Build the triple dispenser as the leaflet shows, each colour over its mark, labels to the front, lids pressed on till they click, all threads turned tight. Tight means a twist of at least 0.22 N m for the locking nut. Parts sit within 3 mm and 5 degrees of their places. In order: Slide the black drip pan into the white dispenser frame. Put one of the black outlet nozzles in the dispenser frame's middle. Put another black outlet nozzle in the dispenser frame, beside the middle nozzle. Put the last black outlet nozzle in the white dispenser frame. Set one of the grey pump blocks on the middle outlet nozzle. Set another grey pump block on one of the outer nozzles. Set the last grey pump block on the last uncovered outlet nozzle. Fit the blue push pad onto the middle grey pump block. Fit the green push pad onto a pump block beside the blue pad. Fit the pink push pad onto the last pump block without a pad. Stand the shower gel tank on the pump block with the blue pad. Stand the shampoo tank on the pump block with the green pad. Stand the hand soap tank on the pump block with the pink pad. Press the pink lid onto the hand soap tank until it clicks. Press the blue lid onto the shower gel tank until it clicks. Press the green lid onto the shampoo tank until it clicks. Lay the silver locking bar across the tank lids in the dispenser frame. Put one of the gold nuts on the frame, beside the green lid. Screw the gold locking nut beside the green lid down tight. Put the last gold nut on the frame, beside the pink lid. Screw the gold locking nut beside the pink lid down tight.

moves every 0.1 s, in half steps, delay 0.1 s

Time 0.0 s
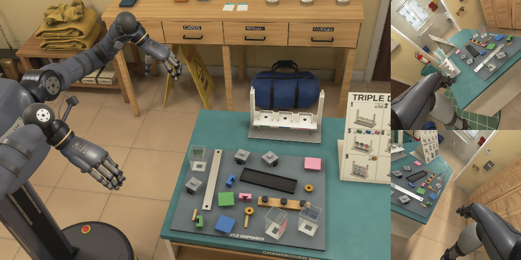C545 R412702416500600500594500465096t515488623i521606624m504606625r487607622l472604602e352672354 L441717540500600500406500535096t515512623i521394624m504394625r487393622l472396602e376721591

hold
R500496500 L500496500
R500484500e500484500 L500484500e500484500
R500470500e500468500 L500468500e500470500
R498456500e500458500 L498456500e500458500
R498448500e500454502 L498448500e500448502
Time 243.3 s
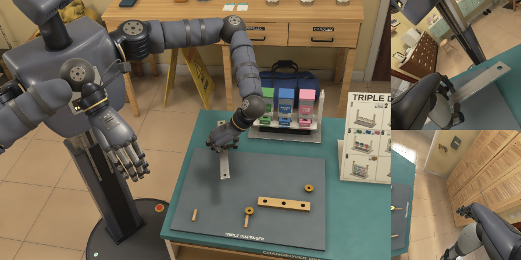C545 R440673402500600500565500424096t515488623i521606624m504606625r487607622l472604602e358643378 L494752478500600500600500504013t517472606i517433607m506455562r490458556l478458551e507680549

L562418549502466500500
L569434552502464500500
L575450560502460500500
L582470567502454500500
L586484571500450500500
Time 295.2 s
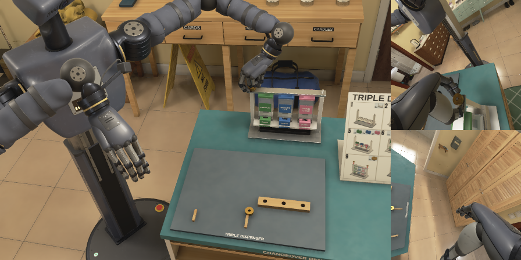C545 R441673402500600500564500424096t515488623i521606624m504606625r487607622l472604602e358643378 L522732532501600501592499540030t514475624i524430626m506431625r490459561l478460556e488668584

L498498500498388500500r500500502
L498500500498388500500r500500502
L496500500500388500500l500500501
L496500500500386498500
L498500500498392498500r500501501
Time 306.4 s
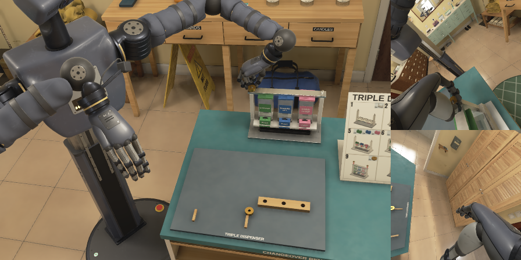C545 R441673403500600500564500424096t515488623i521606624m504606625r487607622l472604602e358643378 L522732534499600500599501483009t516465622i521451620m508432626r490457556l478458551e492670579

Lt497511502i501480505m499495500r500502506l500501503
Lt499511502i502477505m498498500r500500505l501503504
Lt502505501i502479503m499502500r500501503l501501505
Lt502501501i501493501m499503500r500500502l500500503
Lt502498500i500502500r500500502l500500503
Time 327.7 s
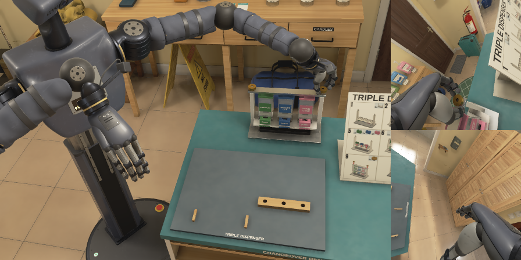C545 R440673402500600500564500424096t515488623i521606624m504606625r487607622l472604602e358643378 L581730519501600499424500435030t515476624i524431626m506430625r490460566l479461560e504677559

L498500498500400502500t500496500i500506500m500505500
L498498498502422502500
L498500500500438502500i500506500m500505500
L498500500500444502500t500497501i500504500m500500499
L498500498500454502500t500497501i500501500
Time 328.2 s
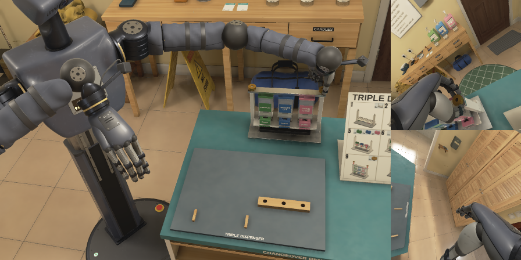C545 R440673402500600500564500424096t515488623i521606624m504606625r487607622l472604602e358643378 L582730519501600500495500400023t515472624i524436626m506434626r490460566l479461560e510680533

Lt500498499i499502499m500502499
L498500498500502500500t500494498i499505498m500506499r500500498l500500498
L498500500500528500500t501490496i498508497m500508498r500500497
L498500500500546500500i499508498l501500497
L498500500500554500500t500491498r500500497
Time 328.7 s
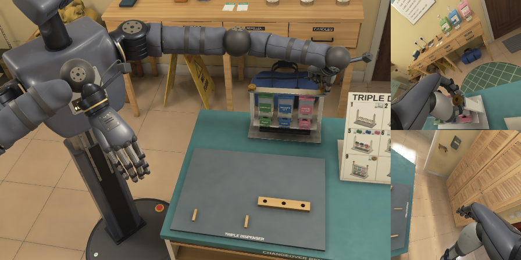C545 R440673402500600500565500424096t515488623i521606624m504606625r487607622l472604602e358643378 L582731519500600500508500400020t516470624i524437625m506434625r490460564l479461558e510680527

L498498498500562500500t499493498i499505499m500504499r500500497l501499498
L498498498500582500500l500500498e483488602
L498500498498600502500t498493498r500500497l500500498
L496500500498608502500l500500498
L496500500500610500500t499492498m500505499r500499497l500499498
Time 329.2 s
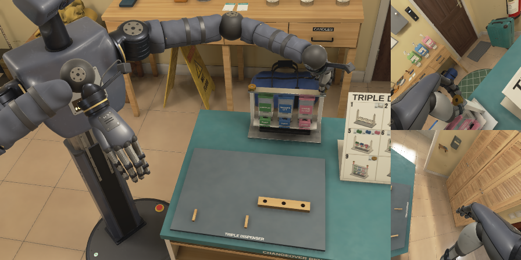C545 R440673402500600500564501424096t515488623i521606624m504606625r487607622l472604602e358643378 L582731519500600500443500418019t516470624i524438625m506435625r490460560l479460555e506679552

L496500500500610500500t499491497i499506498m500505498l500499498
L496500502498608500500t499489497m500506498r500499498l500499498
L498500502498598500500i499507498
L498500502498588500500t498490497r499499499l500499499
L500500502498582500500r499499499l500499499
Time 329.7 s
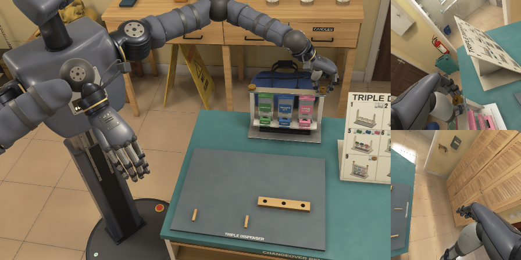C545 R440673402500600500564500424096t515488623i521606624m504606625r487607622l472604602e358643378 L581731519500600501400500502019t516470624i524437625m506435625r490459557l478459552e496673573

L500500504500578500500
L500500504500574500500
L502500504498572500500
L502500504498574502500
L504500504498576500500
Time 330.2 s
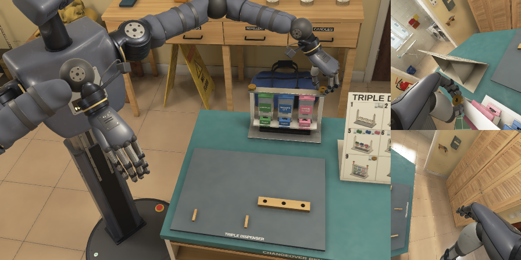C545 R440673402500600500564500424096t515488623i521606624m504606625r487607622l472604602e358643378 L581731519500600501426499568019t516470624i524438625m506435625r490458556l478458551e496672574

L504500504500572500500e532514447
L504500502500566500500
L506500501500562500500
L504500502500554502500t498493498i500504499m500504498r500499500
L504498502500532502500t499498500i500501500m500501500r500499500
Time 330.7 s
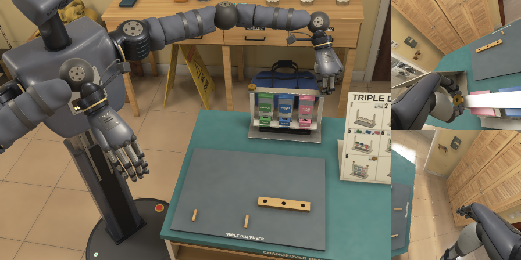C545 R440673402500600500565500424096t515488623i521606624m504606625r487607622l472604602e358643378 L581731519501600500482500598019t517471624i524438625m507436625r490458556l478458551e503677560

L502498502500512502500t499501500i500499500m500499500r500501500
Lt499502500i499498500m500497500r500501500
Lt499503500i499497500m500496500
Lt499503500m500496500
Lt499502500i500498499m500498500
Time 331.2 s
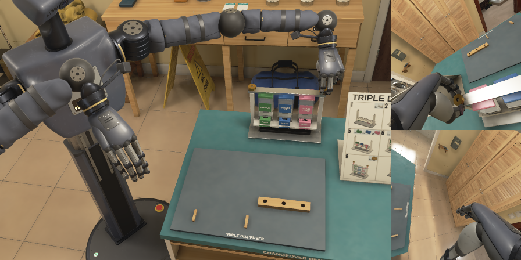C545 R440673402500600500565500424096t515488623i521606624m504606625r487607622l472604602e358643378 L581730519500600500497500600025t517473624i524434626m507433625r490458556l478458551e507678551

L500500498500494500500t499500500m500499500
L500500500500472500500
L500500502500450500500t499500500i500497500r500500503l500502504
L496500502498440500500r500500504l500501503
L496500498498436500500t499501500r500501503l501503504
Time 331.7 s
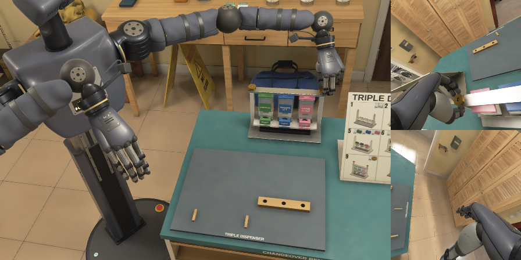C545 R441673402500600500564500424096t515488623i521606624m504606625r487607622l472604602e358643378 L582731519500600501478499597028t516475624i524432625m507431625r490458557l478459552e503677560

L498500498500430500500r500501505l501502503
L500500496500426500500t500501500r500501505l501502503
L498500498500424498500
L498498498500424498500l500500502
L498498498498426500500r500500502
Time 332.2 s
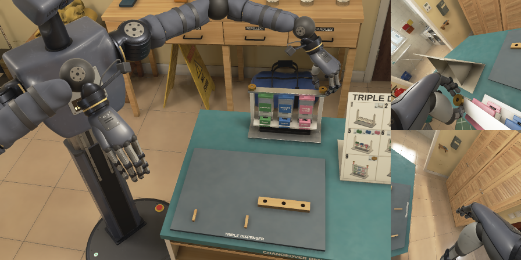C545 R440673402500600500564500424096t515488623i521606624m504606625r487607622l472604602e358643378 L581731519500600501423499564030t515475624i524430625m507431625r490460564l479462557e495672574

L500500498498424500500
L502500500500418500500l500499501
L502498498500414500500
L502498498500404500500
L502500498502394500500l501500501e538522432
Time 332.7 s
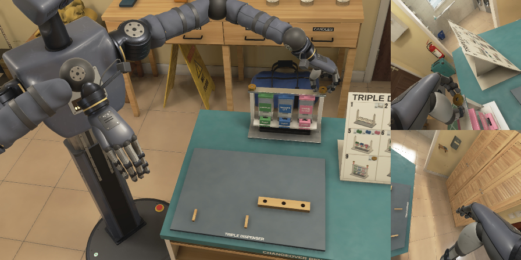C545 R440673402500600500564500424096t515488623i521606624m504606625r487607622l472604602e358643378 L581731519499600500400499497030t515476624i524430625m507431625r490460566l478461559e497673573

L502500498502388500500
L502500498502388500500
L500502498500388502500e540516388
L500500498500392502500t500497500i500503500m500504500
L500496498502412502500t500496500i500504500m500505500
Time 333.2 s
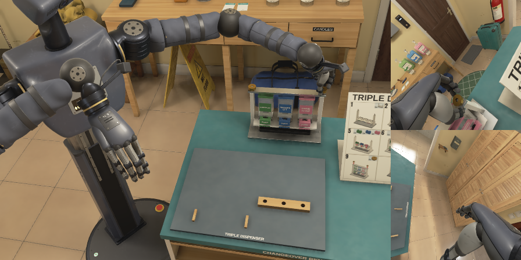C545 R440673402500600500564500424096t515488623i521606624m504606625r487607622l472604602e358643378 L581731519500600499449499414030t515476624i524430625m507431625r490460566l479461560e507679550

L498500498502434502500i500504500
L498502500500444502500t500497500i500504500m500500499
L498500498500448502500t500497500i500504500
L496500498500466500500t500502500i500504500m499499500
L496500498500490500500t500497500i500501500m499503500r500500499l500500499
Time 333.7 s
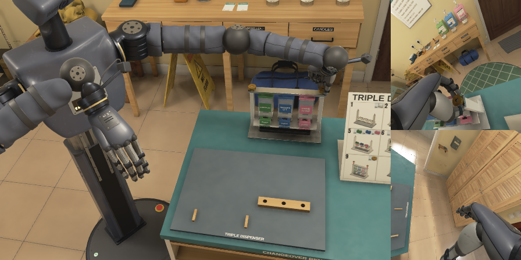C545 R440673403500600500564500424096t515488623i521606624m504606625r487607622l472604602e358643378 L582731519500600500511500401023t515472624i524436625m507433625r490460566l479461560e510679524

L498500500500518500500t500493498i499503499m499507499r500500497l500500498
L498500500500540500500t501488497i499505498m500508498l500500497
L498500500500550500500t500492498i499504499m500506498r500500497
L498500500500554502500i499504499r500500497l501499497
L498500500500570502500r500500497
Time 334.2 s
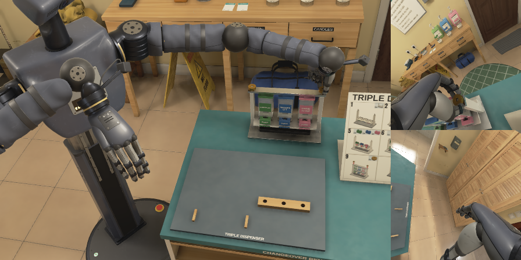C545 R440673403500600500565500424096t515488623i521606624m504606625r487607622l472604602e358643378 L581731519500600500492500400019t517470624i524436625m506435625r490460563l479461557e510680534

L498500500498592500500t498493498r500500497l501499498e479482608
L498500500498606500500r500500497l500500498
L498500502498610500500
L498500502500610500500t499491498i500504499m500505499r500499497l500500498
L498500500500610500500t499489497i500505498m500506498l500499498
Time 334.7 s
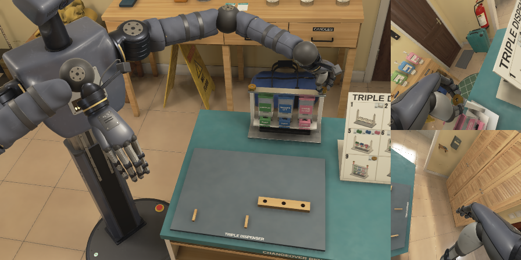C545 R440673402500600500564500424096t515488623i521606624m504606625r487607622l472604602e358643378 L581731519500600500421500439020t516470624i523436625m506435625r490460559l479460554e503677560

L500500500498602500500
L500500502498592500500m500507498r500499499
L500500502498586500500i499505499l500499499
L502500502498580500500t498489497r499499499
L502500502498574500500
